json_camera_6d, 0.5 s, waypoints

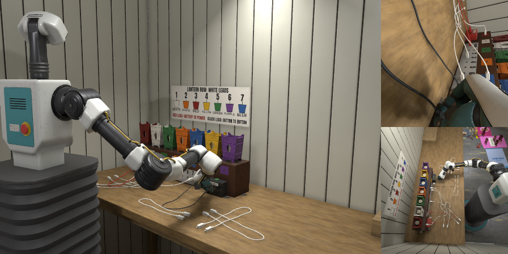R 80 279 1502, 43 70 58, -74 -10 67, 2, tips 16 34 124, 16 56 126, 7 46 62, -10 43 56, -22 42 51. Base. Camera 530, 0 -99 -14
{"arm": {"position": [0.080, 0.279, 1.502], "rotation": [-0.519, 0.712, -0.473, -0.739, -0.095, 0.666], "gripper": 0.002, "thumb": [0.016, 0.034, 0.124], "index": [0.016, 0.056, 0.126], "middle": [0.007, 0.046, 0.062], "ring": [-0.010, 0.043, 0.056], "little": [-0.022, 0.042, 0.051]}, "base": [0.000, 0.000, 0.000]}

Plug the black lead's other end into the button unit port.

{"arm": {"position": [0.088, 0.278, 1.511], "rotation": [-0.516, 0.711, -0.478, -0.742, -0.093, 0.663], "gripper": 0.000, "thumb": [0.017, 0.046, 0.121], "index": [0.018, 0.045, 0.122], "middle": [0.007, 0.046, 0.062], "ring": [-0.010, 0.043, 0.056], "little": [-0.021, 0.041, 0.052]}, "base": [0.000, 0.000, 0.000]}
